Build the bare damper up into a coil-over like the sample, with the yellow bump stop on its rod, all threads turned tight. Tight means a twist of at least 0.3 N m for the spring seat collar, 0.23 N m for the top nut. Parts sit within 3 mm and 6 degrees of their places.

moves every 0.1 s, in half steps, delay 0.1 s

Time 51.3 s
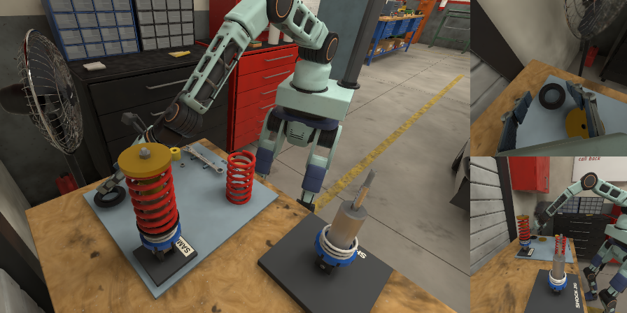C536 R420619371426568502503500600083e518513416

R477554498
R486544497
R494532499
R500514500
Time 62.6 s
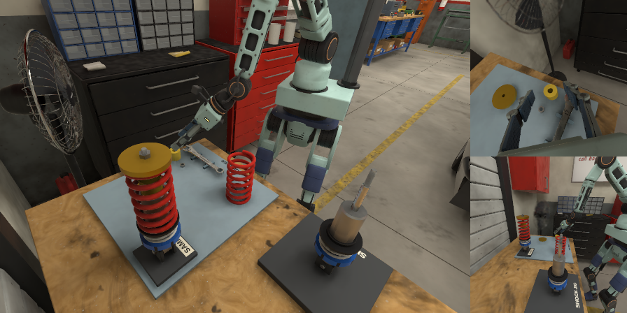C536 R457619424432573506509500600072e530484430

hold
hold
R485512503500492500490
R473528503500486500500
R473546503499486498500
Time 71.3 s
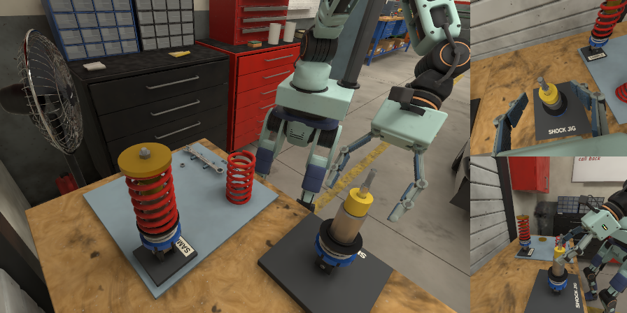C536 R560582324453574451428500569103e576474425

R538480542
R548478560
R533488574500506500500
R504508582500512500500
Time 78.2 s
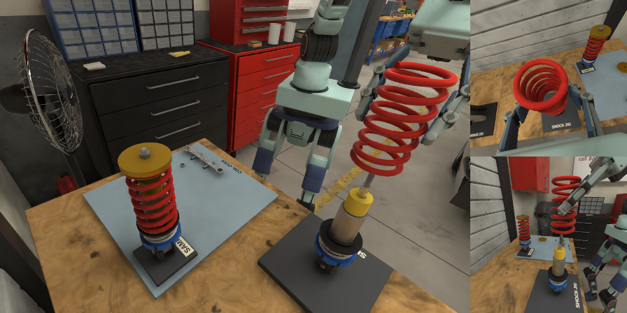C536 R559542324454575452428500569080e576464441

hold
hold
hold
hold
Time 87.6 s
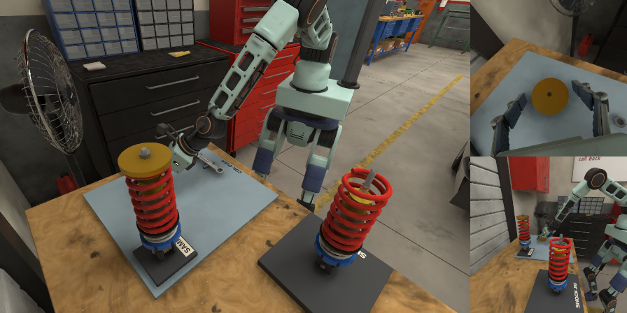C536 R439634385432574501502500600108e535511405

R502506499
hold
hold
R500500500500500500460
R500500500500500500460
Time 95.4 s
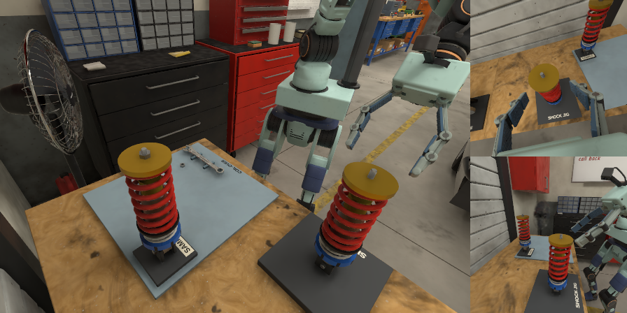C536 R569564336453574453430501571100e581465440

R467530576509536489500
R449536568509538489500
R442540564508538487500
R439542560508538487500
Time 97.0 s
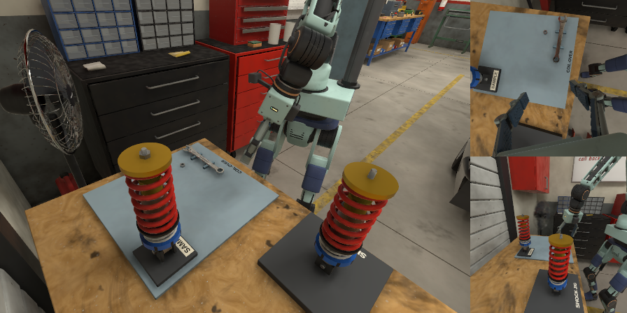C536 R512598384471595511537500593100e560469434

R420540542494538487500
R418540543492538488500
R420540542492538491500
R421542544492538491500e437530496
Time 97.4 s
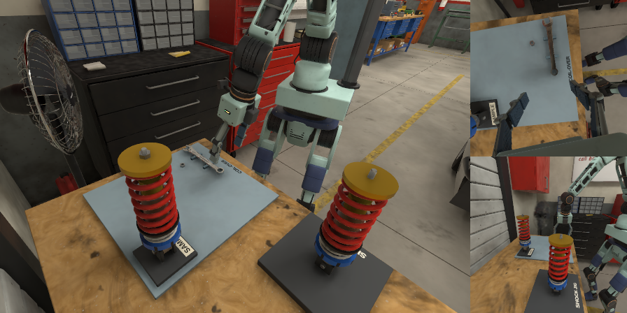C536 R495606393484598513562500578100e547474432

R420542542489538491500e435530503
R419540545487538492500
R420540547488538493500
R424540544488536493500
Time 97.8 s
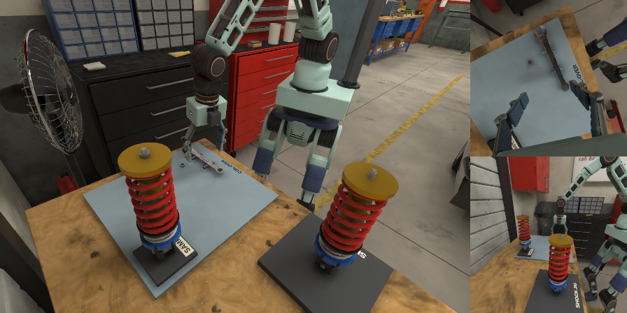C536 R477616403494599509583500556100e532481433

R428538539489534495500
R434534538489532495500
R451526528492524498500
R471516517494514499500
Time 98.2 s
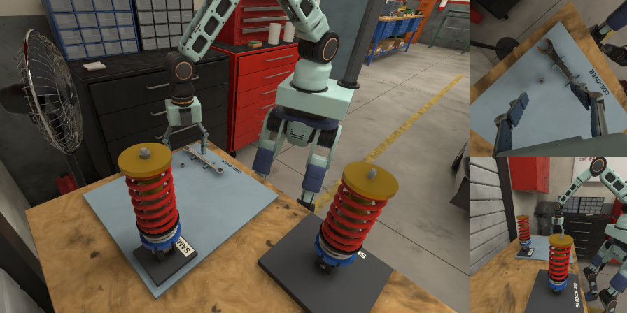C536 R461624413500600501595499533100e515490439

R487506506497508499500
R497502502498502501500
hold
hold
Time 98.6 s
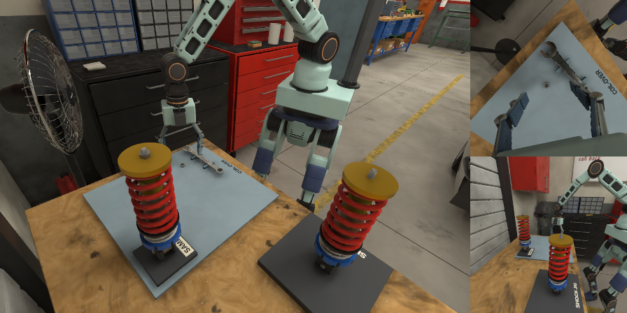C536 R460625413500600500596500530100e514491440

hold
R500500500500500500460
R500500500500500500460
R500500500500500500460
R500500500500500500460
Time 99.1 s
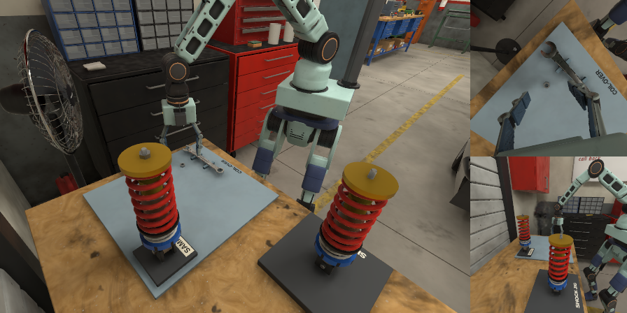C536 R460625413500600500595500530080e514491440

R500500500500500500460
R500500500500500500470
hold
hold
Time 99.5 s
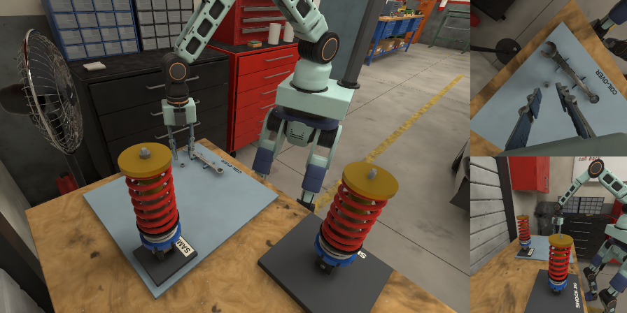C536 R460625413500600500595500530036e514491440

R500504500
R496522498
R491540497
R492544498
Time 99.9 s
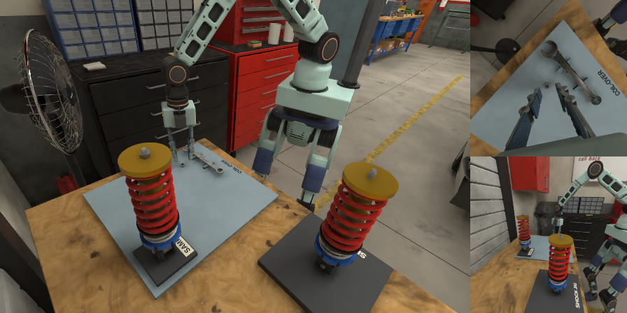C536 R459628413500600500595500530036e513492440

R497536499
R500520500
hold
hold
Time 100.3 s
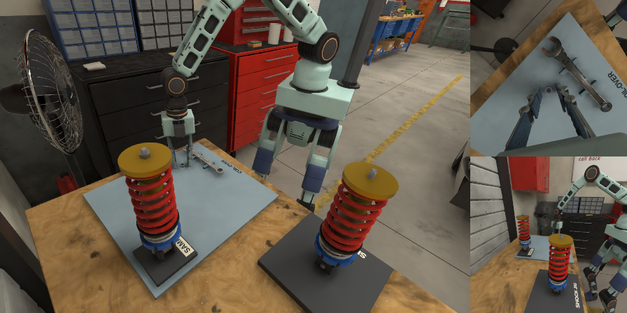C536 R458635413500600500595500530036e510497439

hold
R500500500500500500463
hold
hold
hold
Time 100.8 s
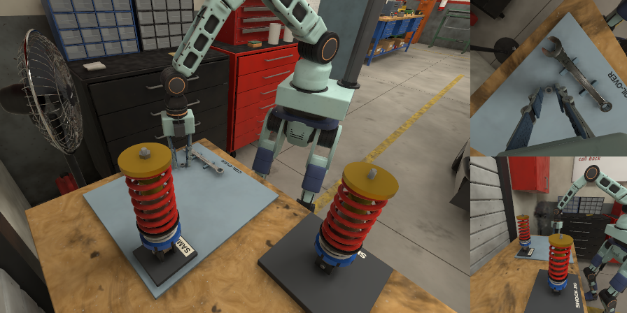C536 R458635413500600500595500530025e510497439

hold
hold
R502486499
R505462497500498500500
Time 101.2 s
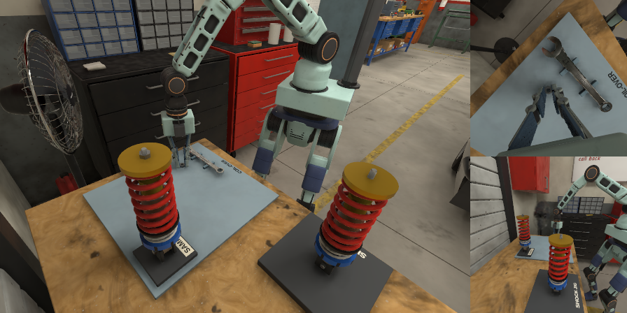C536 R458634413500600500595500530016e510497439

R515442487500490500500
R531432472500478500500
R549434458502468499500
R561442447502460499500
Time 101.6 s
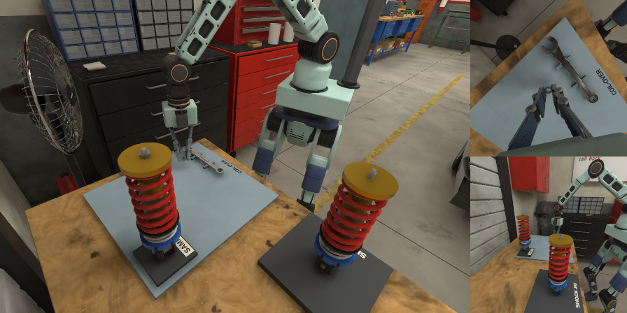C536 R463622409500600499591500540016e518487440

R565450442500456500500
R566452441500454500500
R567450442502454499500
R566452444502454499500
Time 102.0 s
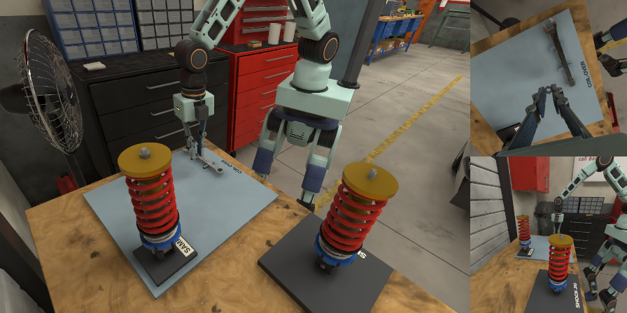C536 R477610396500600500573500568016e528480439

R565452442500456500500
R566450441499456498500
R567450442499454498500e535482495
R565452442500454500500
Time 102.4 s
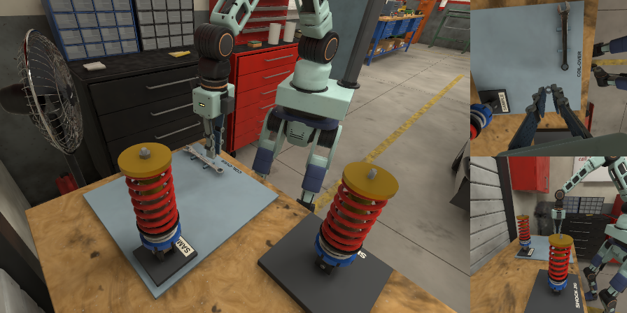C536 R491599383500600500546500589016e536475439

R565452442500456500500
R565452442500456500500
R565452442499456498500
R566450441499454498500
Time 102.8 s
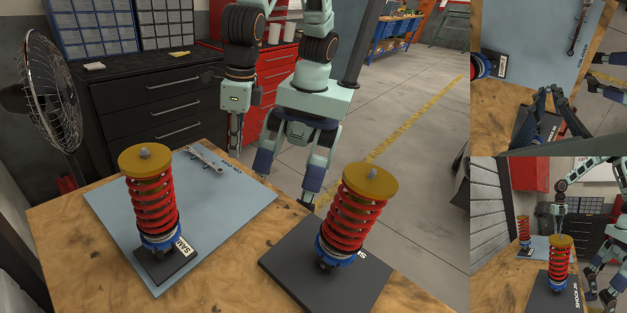C536 R504590372499600500518500598016e540473438

R565450442500454500500
R566452444500456500500
R566454444500456500500
R566452444500456500500
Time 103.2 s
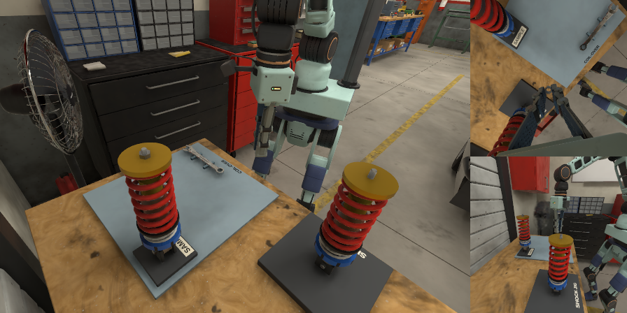C536 R518579359499600500483500599016e544473436

R566452444501456497500
R566450441499454498500
R566452441500454500500
R566452444500456500500
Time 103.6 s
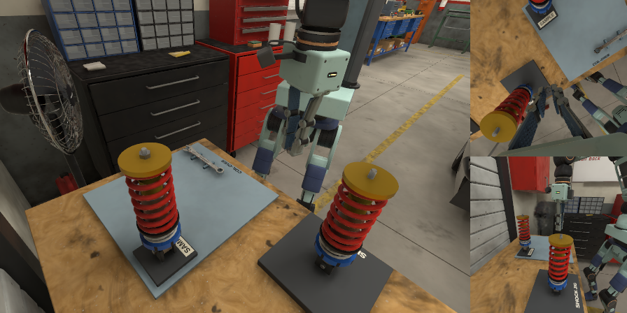C536 R534567345500600500447500585016e548476428

R565452442499456498500
R565454442499456498500
R566464441500464500500
R568484440500476500500
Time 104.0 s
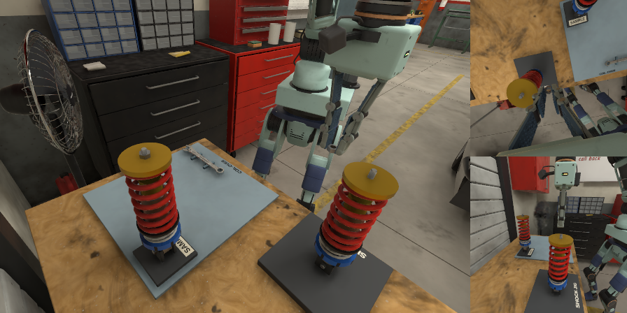C536 R549557332500600500422500563016e552483418

R556504450498488501500
R535520469498496501500
R515520487
R504510495499500498500
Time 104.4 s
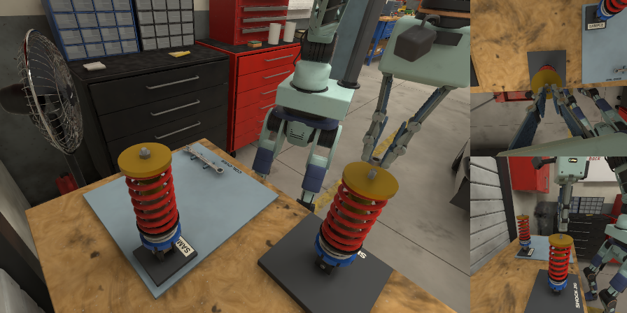C536 R558557323499600501417499556016e556489411

hold
hold
hold
hold
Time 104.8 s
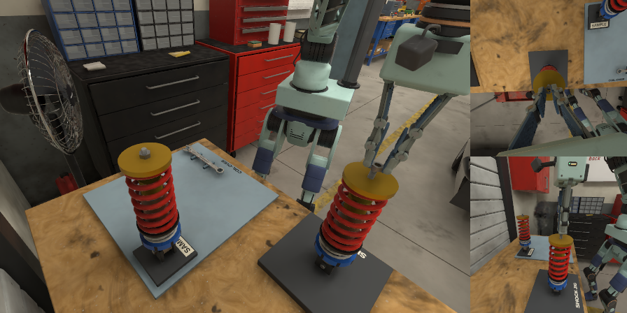C536 R559559323500600500417500556016e556489411

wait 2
R498508501
R498516501
R498518501
R500516500
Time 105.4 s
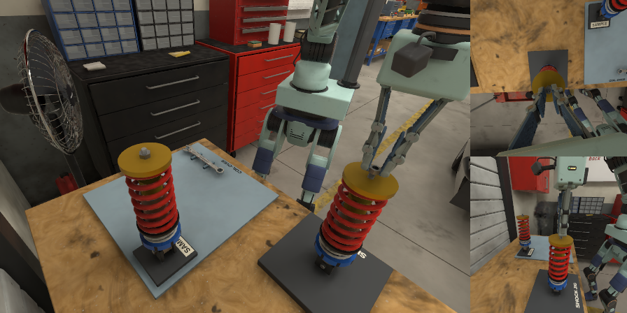C536 R559561323500600500417500556016e555489411

hold
hold
R500504500500548500500
R502504499500596500500
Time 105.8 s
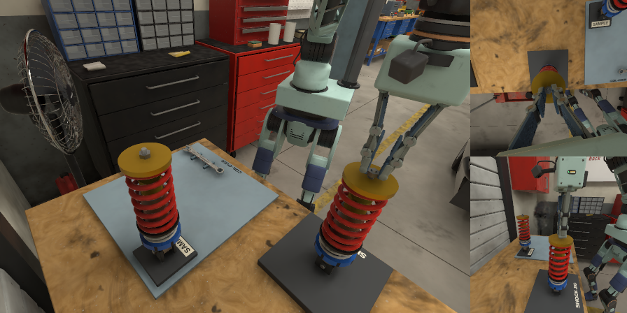C536 R559562323500600500420500560016e555489411

R501504497500614500500
R501502497500618500500
R501502497500616500500
R501502497500618500500
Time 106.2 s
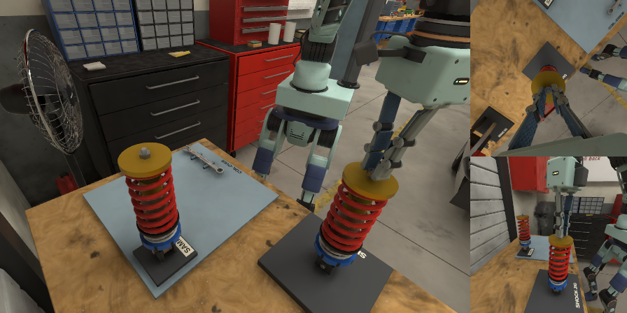C536 R559562323500600500503500600016e560488411

R501502497502618499500
R501502497502616499500
R499502496500614500500
R499502496500616500500
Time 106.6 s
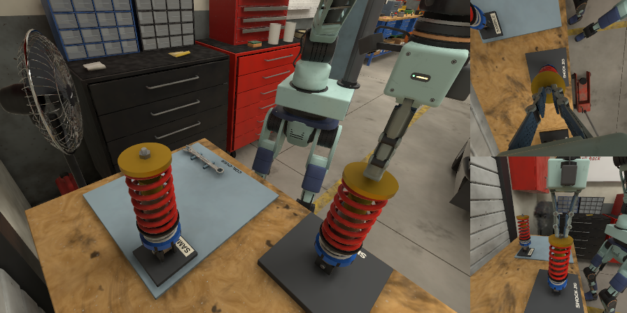C536 R559562323500600500579500562016e564488411

R499502496500616500500
R499502496502616499500
R499502496502616499500
R501502497500618500500
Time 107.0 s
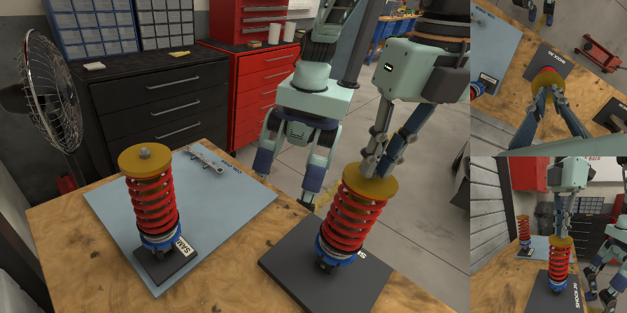C536 R558562323500600500600500491016e567488410

R499500498500618500500
R499500498500614500500
R499500498500614500500
R499500498500614500500
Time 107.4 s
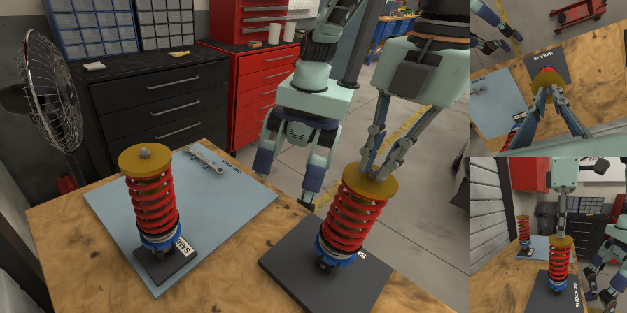C536 R558562323500600500556500417016e570487410

R501500497502616499500
R502500499502618499500
R502500499501616502500
R502500499501616502500
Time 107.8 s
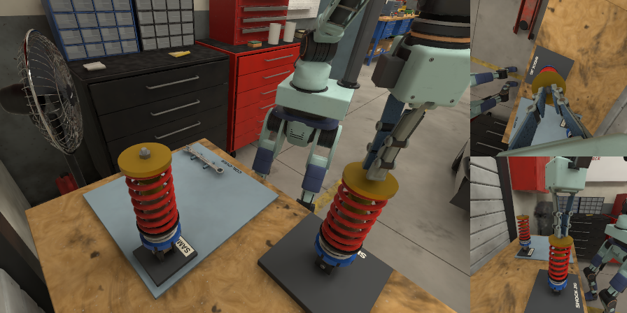C536 R558562323500600500472500404016e574488410

R502500499502614499500
R502500499502608499500
R502500499500566500500
R502500499500524500500
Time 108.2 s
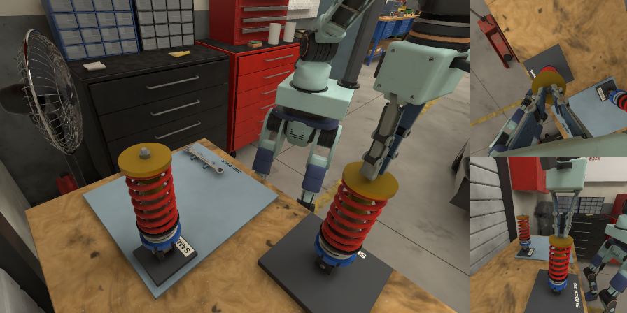C536 R558562323500600500411500455016e578488409

hold
hold
R502500499500500500513
hold
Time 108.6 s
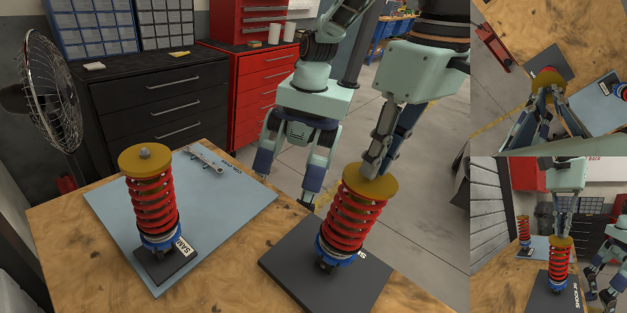C536 R558562323500600500410500457018e578488409

hold
hold
R499500498500472500500
R499500498500426500500
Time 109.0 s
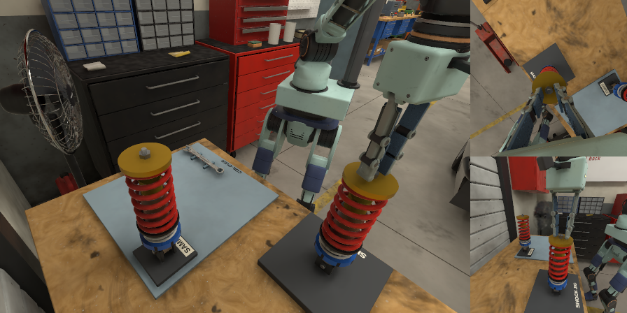C536 R558562323500600500414500450029e578489409

R497500499500396500500
R497498499498386501500
R499500498498384501500
R500500500500384500500e488500501
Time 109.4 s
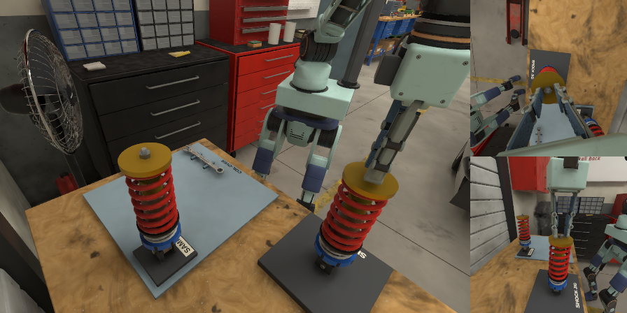C536 R558562323500600500467500406029e575488409

R501500497500384500500
R501500497499382498500
R500500500499382498500
R500500500498386501500
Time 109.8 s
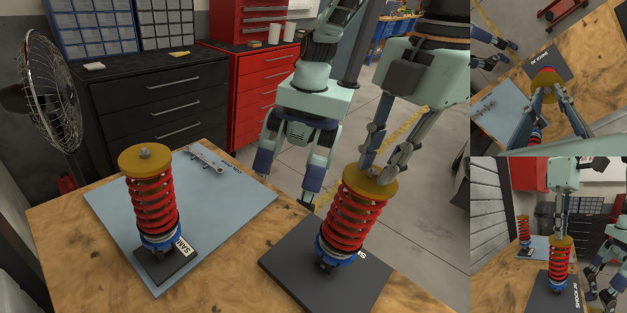C536 R558562322500600500552500415029e572488409

R502500499498386501500
R502500499500384500500
R500500500500384500500
R503500501500384500500
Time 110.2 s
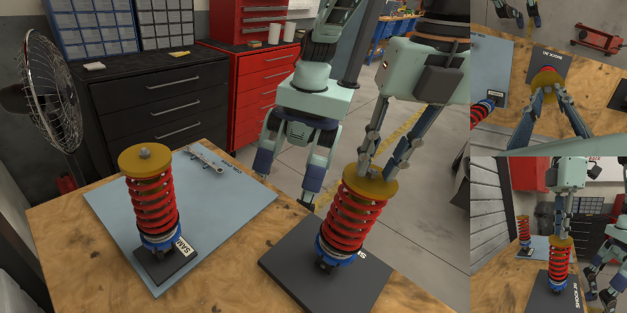C536 R558562322500600500599500484029e568488410

R503500501500384500500
R501500502500384500500
R498502501498384501500
R501500502497386499500
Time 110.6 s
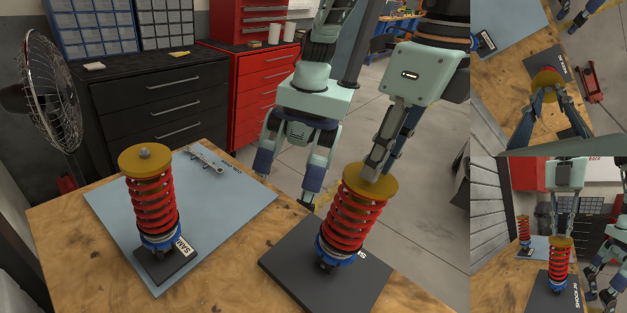C536 R559563322500600500567500574029e563488410

R501500502500386500500
R500500500500384500500
R501500502500384500500
R499500503500384500500
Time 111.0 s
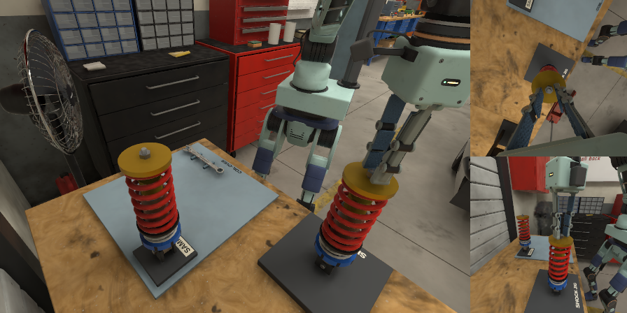C536 R559562322500600500488500599029e559488411

R498500504500384500500
R498500501500384500500
R500500500500412500500
R500500500500456500500
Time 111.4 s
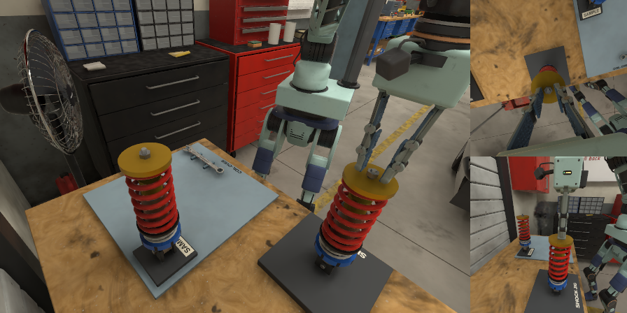C536 R559562323500600500420500560029e556489411

hold
R500500500
hold
R500500500499504498483
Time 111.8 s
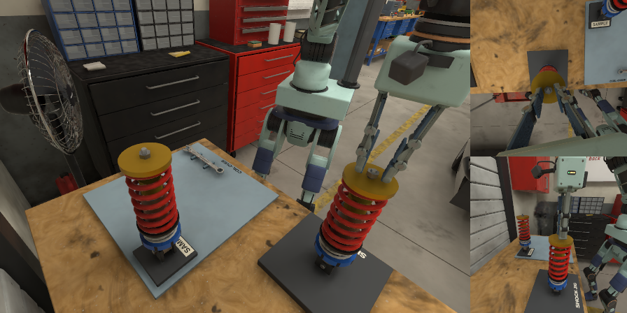C536 R559562323500600500417500556029e556489411

R500500500499510498500
R500500500500536500500
R502500499501576502500
R501500497500604500500
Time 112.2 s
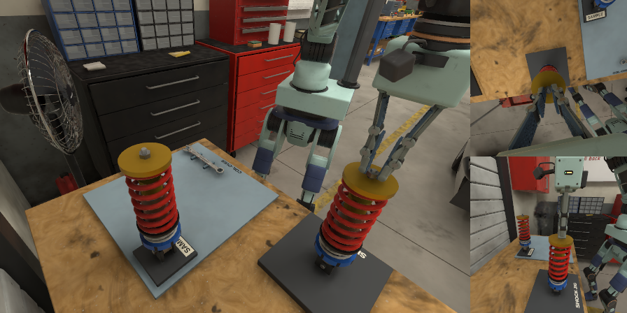C536 R559562323500600500430500571017e556489411

R501500497500614500500
R501500497500614500500
R501500497500614500500
R501500497500614500500
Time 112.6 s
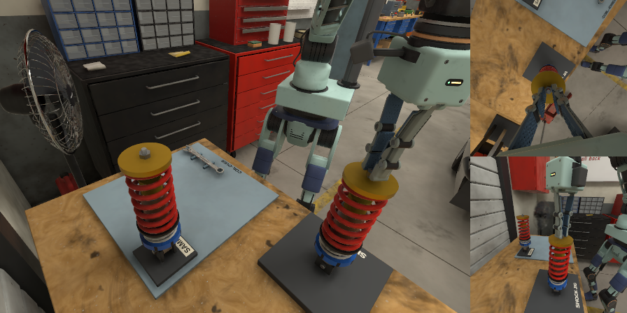C536 R559563323500600500519500598016e561488411

R501500497501614502500
R499500496502616499500
R499500496500614500500
R499500496500614500500
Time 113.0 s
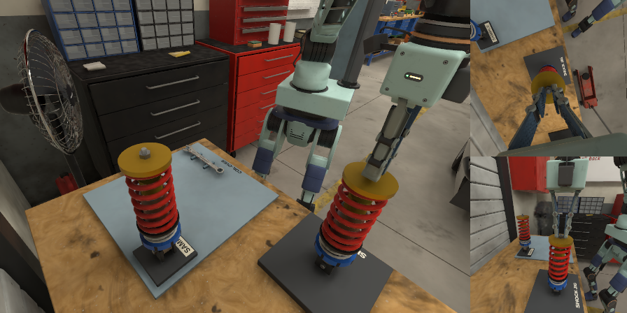C536 R559563323500600500587500549016e565488410

R499500496500612500500
R501500497500616500500
R499500498500614500500
R499500498500616500500
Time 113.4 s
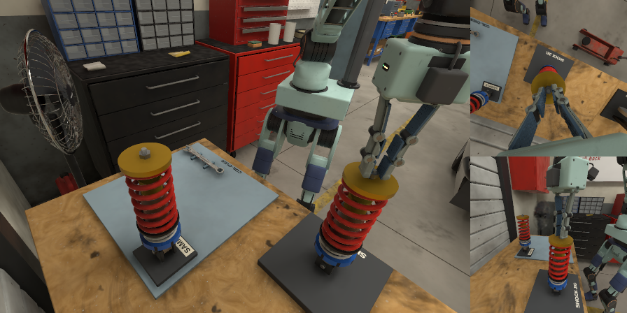C536 R558563323500600500594500467016e568488410

R499500498500616500500
R501500497500614500500
R501500497500614500500
R501500497500612500500
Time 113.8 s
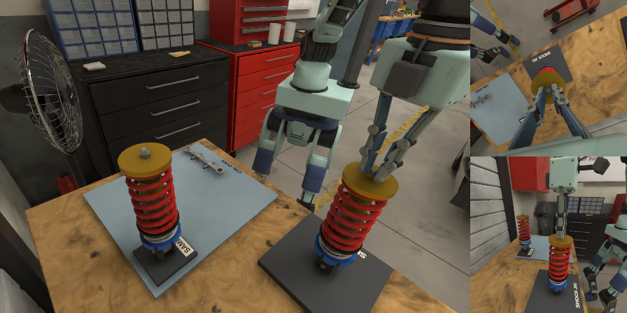C536 R558563323500600500535500406016e572488410

R502500499500612500500
R502500499500614500500
R502500499502614499500
R502500499502616499500
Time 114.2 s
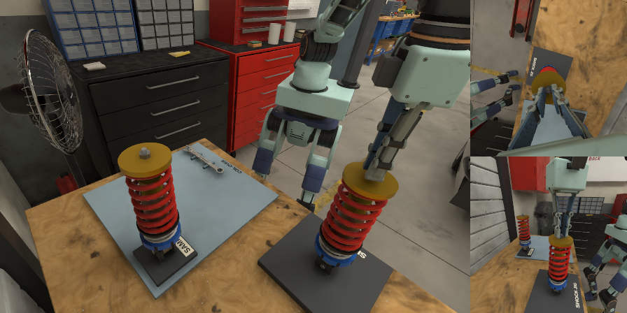C536 R558563323500600500452500412016e576488410

R502500499502616499500
R503500498500590500500
R503500498500542500500
R502500499500510500500
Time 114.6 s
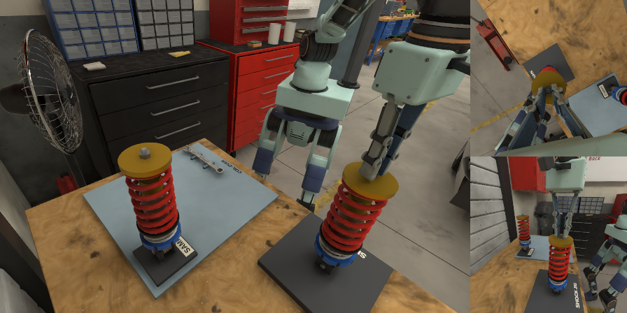C536 R558563323500600500410500457016e578489409

hold
hold
R502500499500498500512
hold
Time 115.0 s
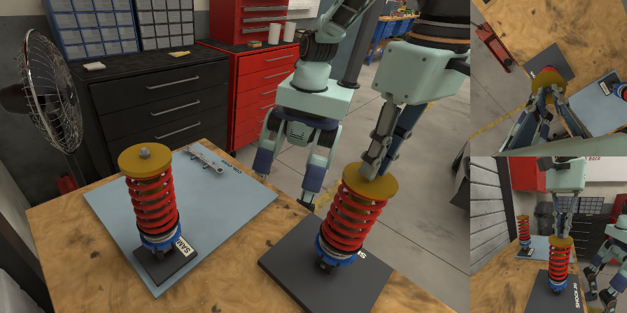C536 R558563323500600500410500457020e578489409

hold
hold
R499500498500474500500
R499500498500428500500
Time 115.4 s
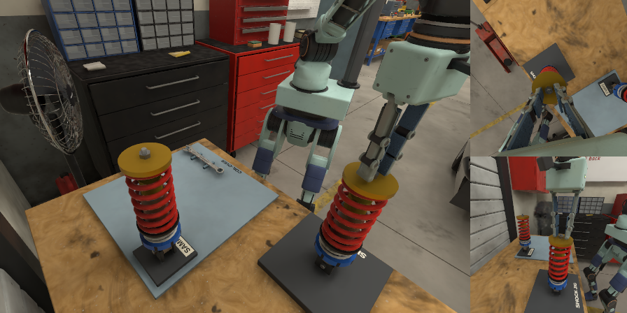C536 R558563323500600500414500450029e578489409

R497500499498396501500
R497500499498386501500e489496502
R500500500500384500500
R501502497500382500500
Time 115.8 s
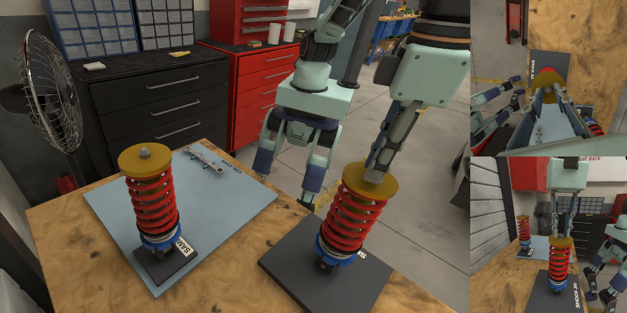C536 R558563323500600500478500402028e575488409

R499500498500384500500
R500498500500384500500
R502500499497384499500
R501500497497386499500
